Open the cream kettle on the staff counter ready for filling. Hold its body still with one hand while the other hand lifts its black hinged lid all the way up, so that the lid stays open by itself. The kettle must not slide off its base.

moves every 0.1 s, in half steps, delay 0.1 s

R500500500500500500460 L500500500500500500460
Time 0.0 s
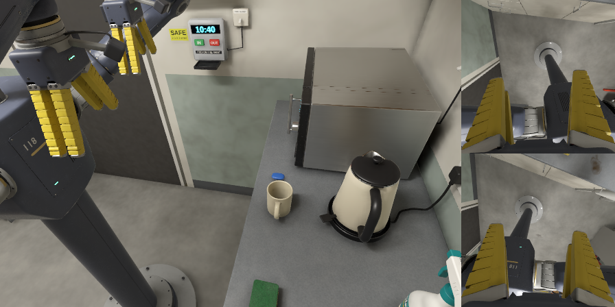C541 R434561350500600500494500400110e432532269 L437562424500600500495500400110e449538502

R514510496501498496460 L518504498499500496460
R537528489503496490460 L543512492497502492460
R560544484504494483500 L571520486496504486500
R578556481505492479460 L590526482495506480500
R586560478505490475460 L598530481493506479460
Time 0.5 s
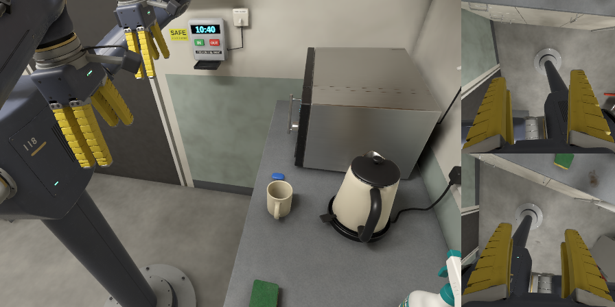C541 R444568347509600503498503400083e432536265 L448565422507600498492498400099e449539502

R588562478504490473466 L602532478493504477460e516530500
R588562482506490473500 L604532478493504477465e520532495
R589562484507490475500 L602530478493506477500e520532495
R591560484507490475500 L602530478493506477500e520534495
R591560486506490473500 L602532478493506477500e521538493
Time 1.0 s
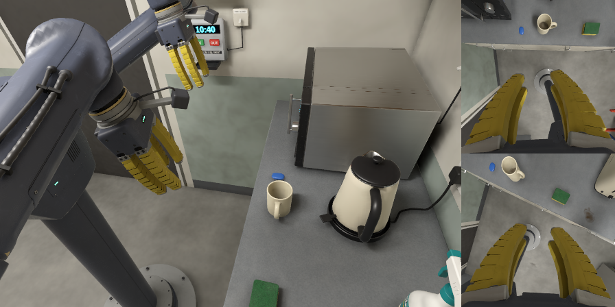C541 R471587342532594510510508401044e433554255 L479575416527596490486494401046e454548501

R591560488504490473500 L602534476493506477500
R591560490504490473500 L599534474493504477500
R592560492506492473500 L599534474493504477500
R592560492506492473500 L599534474493506477500
R592558494506490473500 L599534474493506477500e524554485
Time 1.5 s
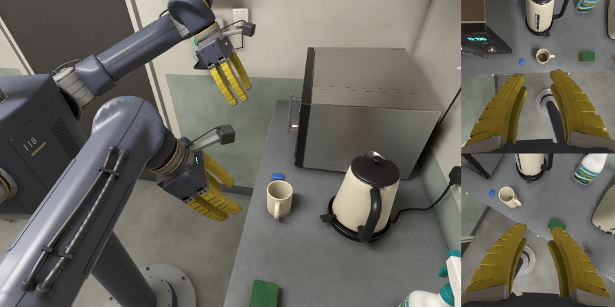C541 R493602339550585518519509402044e434568250 L504583410543589484481492402046e459557499

R592556496506490473500 L599534474493506477500e524558483
R594558497506490473500 L599536471493506477500e522552481
R593558500506490473500 L597536471493506477500e516538482
R593556502506490473500 L597538473493504477500e516540482
R593554504506490473500 L597538471493504477500e515536480
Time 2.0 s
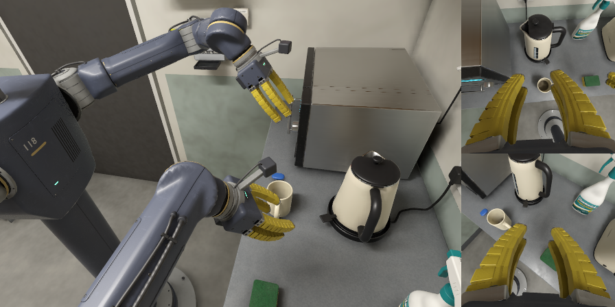C541 R521619339567569528532508406044e436591250 L534594402560576476473491404046e466571493

R596554507506490473500 L597538469491506477500e515536476
R594554508506492473500 L595536471493506477500e517542474
R594554510506492473500 L595540471493506477500e516538468
R595554513508490473500 L594540467491506477500e517544463
R593550516508490473500 L592538467491506477500
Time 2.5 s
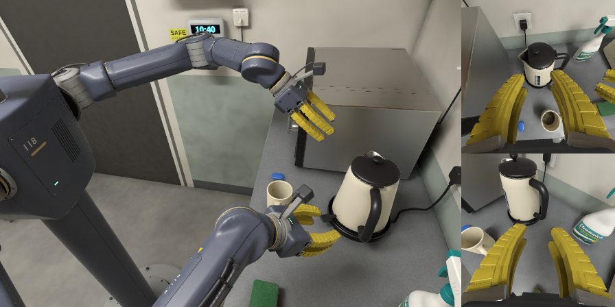C541 R544633341577552537541504409044e439605255 L558604395571563469467491406046e469579486

R589548514507492475500 L589540470493504479500
R575540514505494479500 L573534474495504480500e512534458
R556530513504496483500 L554524479496504484500e508518469
R533514508502498488500 L533512488497502490500
R514506502
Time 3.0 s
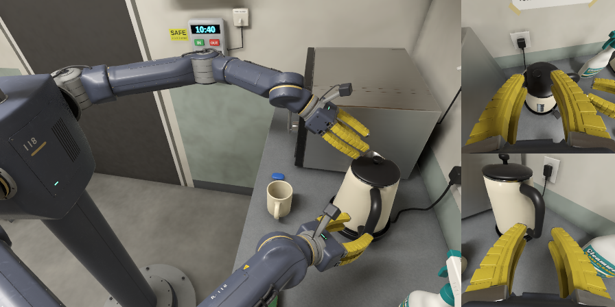C541 R564644345582535545548500412044e445619267 L577613388578551464462493408046e473589474

R504500499 L502500498498500498500
hold
hold
hold
R515506508 L507506495
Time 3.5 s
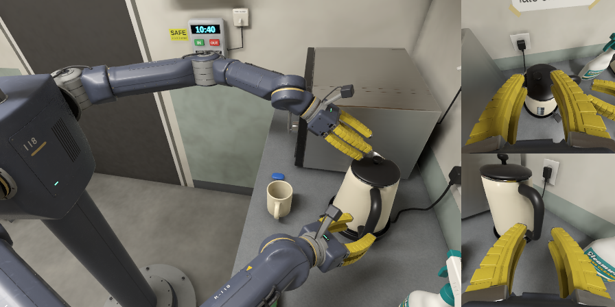C541 R565644345583534545548500412044e446620268 L578613388579549463462492408046e473590473

R531512518 L519512491
R542516525500498502500e534478540 L527516490
R544516524e536472544 L525514493
R541516523e532474544 L525516489
R535518520500500500460e530476540 L525520489500498498500
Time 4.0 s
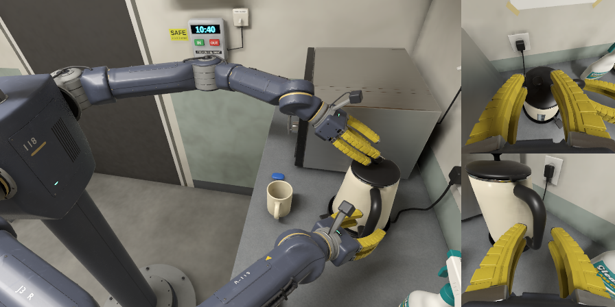C541 R574648350582534546549501413044e452617277 L583617386579550463462492408046e474592468

R528510514500500500460e523478533 L523518489
R519506509500500500460e516484526 L519516493500500500465
R509504505500500500460e508490513 L515512494500500500500
R502502502500502500468e503496504 L511508494
Re500500502
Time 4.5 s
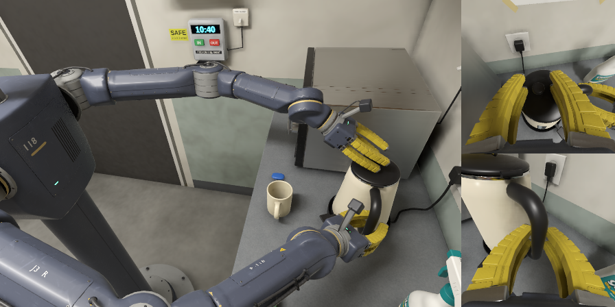C541 R580650353582534546549500413018e457612285 L589621383579549464462492408033e475595459

hold
L500500500
hold
hold
L500500500500500500494
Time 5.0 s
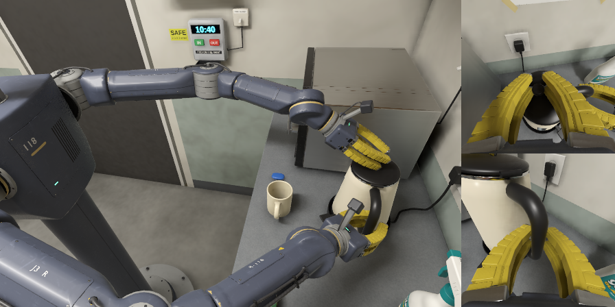C541 R580650353582534546548500412018e457612285 L589621383579549464462493408016e476595459

hold
hold
L500492498508500497500e501480496
L497486494520500495500e502460488
L497480490527500492500e503448477
L496480488531498492500e502440469
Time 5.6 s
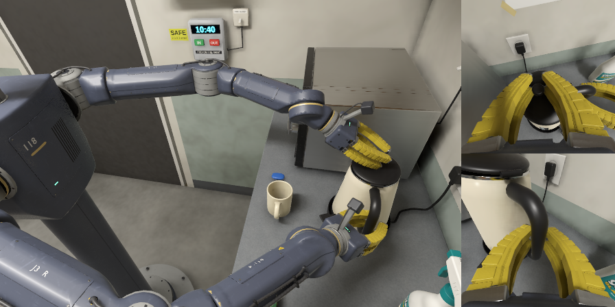C541 R580650353582534546548500412017e457612285 L589619382581550468462503408015e476591458

L494478487535498489500e499438462
L494478485535500489500e496436456
L494480483535500491500e493436448
L494480483535498491500e493446445
L496482482535498489500
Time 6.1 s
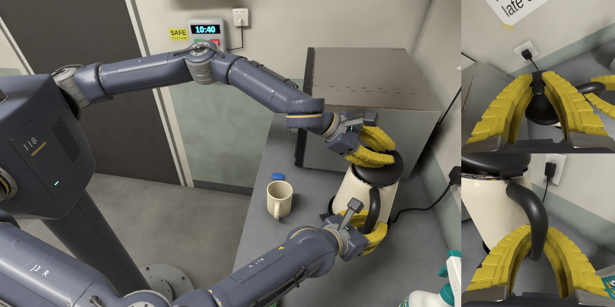C541 R580650354582534546548500413014e458612285 L588614378586549485464537415015e475574447

R499498496498500500500 L496482484535498489500
L496484486537496487500
L498486484539496487500
L498488482537498487500
L498490482537498487500
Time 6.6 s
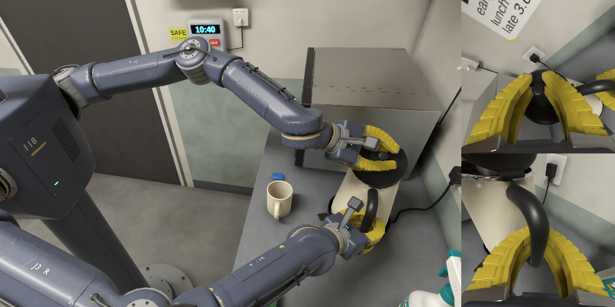C541 R580650354582534546549500413000e458612286 L585610371591541502470569434015e472566430

R497500492 L495492480539498487500
L495494480539498489500
L495496480537498489500
L497500480537500489500
L497502480537500489500
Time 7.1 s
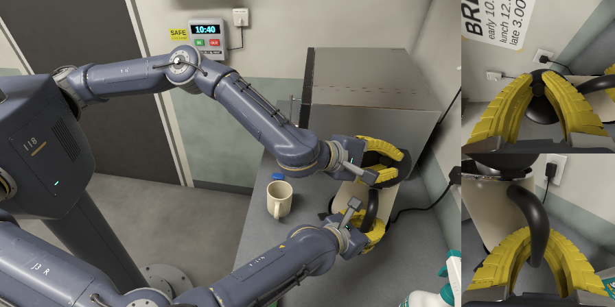C541 R580650354582534546549500413000e458611286 L584608365595529514478588458015e469566417

R497500492 L496504484535498489500
L498504488527498492500
L501504494520498495500
L502504500512500498500
hold
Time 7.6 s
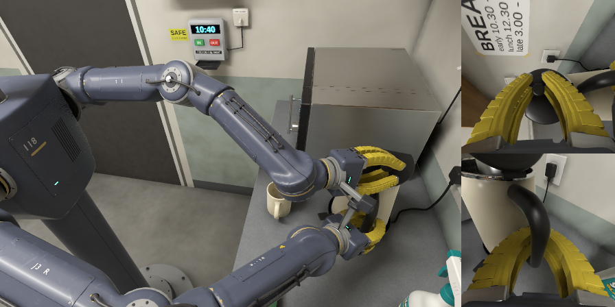C541 R580650354582534546549500413000e458611286 L582609361596518519486597480015e466570406

hold
R497500492500500502537 L505504505504498499528
hold
L505504505502500502500
hold
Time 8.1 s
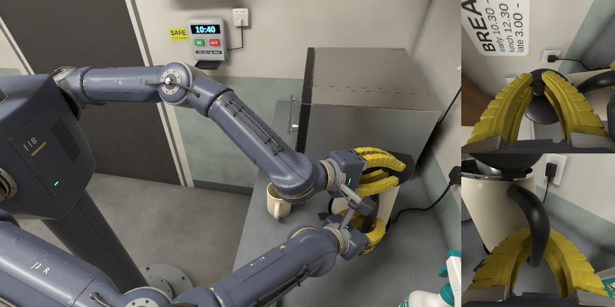C541 R580650354582534546549501413011e458611285 L582609361596518520486597481015e466571406

hold
hold
hold
hold
L500504500
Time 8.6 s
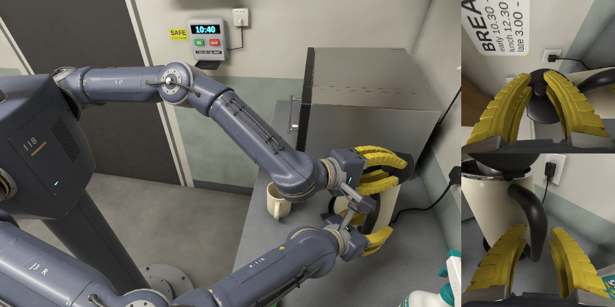C541 R580650353582534546549501413044e458611285 L582608361596517520486597482036e466571406

hold
R496500499 L496500501
R483494492 L479498497
R467488482 L462494491
R450478470 L440488486490500503500
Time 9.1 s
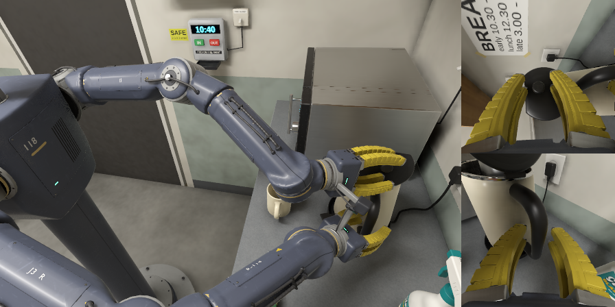C541 R577649352582535546549501413044e457611283 L580609361596518520486597482044e466569407

R437472464 L425486484481500507500e491430523
R430470461 L417484485475498509500e490430528
R430470461e448508430 L419486485471498510500e490436528
R439476468e454506442 L429488483473500510500e489450526
R452482476e466498456 L446490487479500507500e493464523
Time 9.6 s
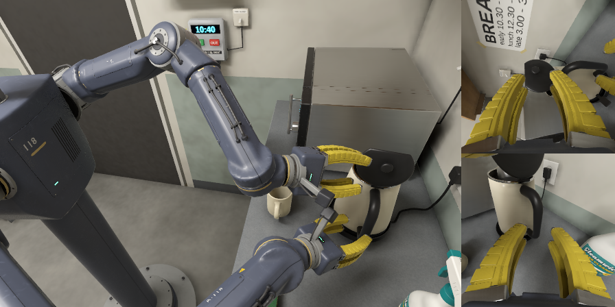C541 R558641341582534545548500412044e442615261 L558604356595528514479590461044e463548414

R474490487e481496476 L469494494487498506500
Re495498493
hold
L500502500500500500500
hold
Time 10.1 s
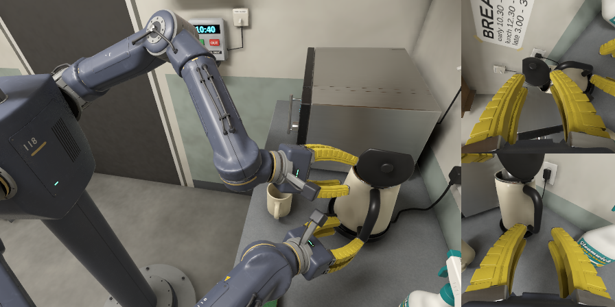C541 R555640340582534546549501413044e440614258 L554604355594531513478587456044e462546416

hold
hold
hold
hold
hold
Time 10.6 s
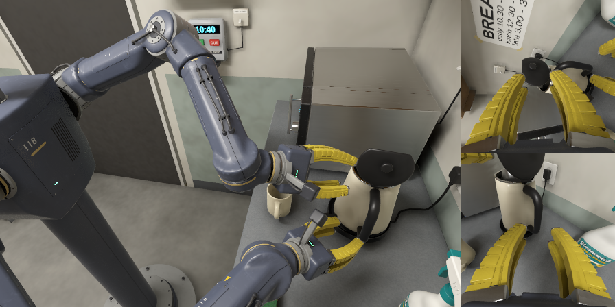C541 R555640340582534546549501413044e440614258 L554604355594531513478587456044e462546416

hold
hold
hold
hold
hold
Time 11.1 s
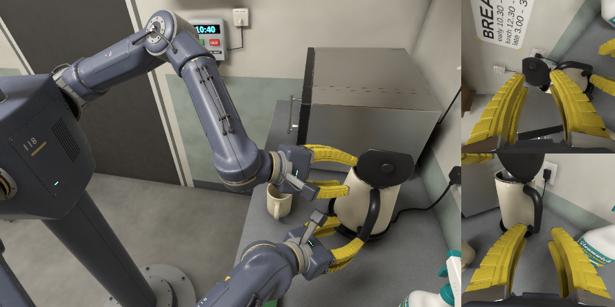C541 R555640340582534546549501413044e440614258 L554604355594531513478587456044e462546416

hold
hold
hold
hold
hold
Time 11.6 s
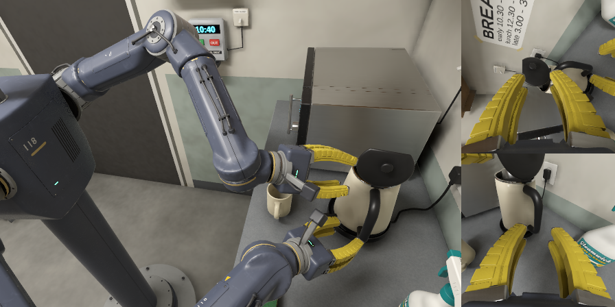C541 R555640340582534546549501413044e440614258 L554604355594531513478587456044e462546416

done
